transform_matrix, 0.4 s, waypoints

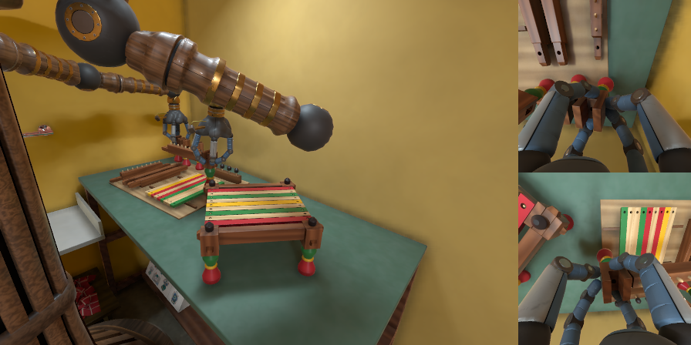R 519 -221 197, 4 14 -99, 90 43 10, 36, tips 0 -22 171, 33 -8 176, -5 34 176, -18 -2 171. L 903 210 137, 0 0 -100, -43 90 0, 27, tips 0 13 171, 33 7 176, -7 -34 176, -11 2 169. Base. Camera -312 -667 517, 89 27 -37, 31 -95 3
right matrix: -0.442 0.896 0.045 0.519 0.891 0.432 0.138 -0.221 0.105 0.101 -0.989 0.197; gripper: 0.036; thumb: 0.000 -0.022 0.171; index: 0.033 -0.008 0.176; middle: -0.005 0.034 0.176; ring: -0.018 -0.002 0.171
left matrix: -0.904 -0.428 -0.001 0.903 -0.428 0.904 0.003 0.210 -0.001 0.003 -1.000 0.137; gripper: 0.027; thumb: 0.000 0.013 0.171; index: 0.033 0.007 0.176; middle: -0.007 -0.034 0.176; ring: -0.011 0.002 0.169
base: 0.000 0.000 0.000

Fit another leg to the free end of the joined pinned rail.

right matrix: -0.442 0.896 0.046 0.519 0.890 0.432 0.145 -0.220 0.110 0.105 -0.988 0.197; gripper: 0.021; thumb: 0.001 -0.021 0.172; index: -0.003 0.013 0.153; middle: 0.011 -0.005 0.149; ring: -0.014 0.005 0.170
left matrix: -0.904 -0.428 0.000 0.902 -0.428 0.904 0.002 0.210 -0.001 0.002 -1.000 0.193; gripper: 0.012; thumb: 0.000 0.005 0.166; index: -0.005 -0.007 0.151; middle: 0.009 0.004 0.151; ring: -0.001 -0.001 0.163
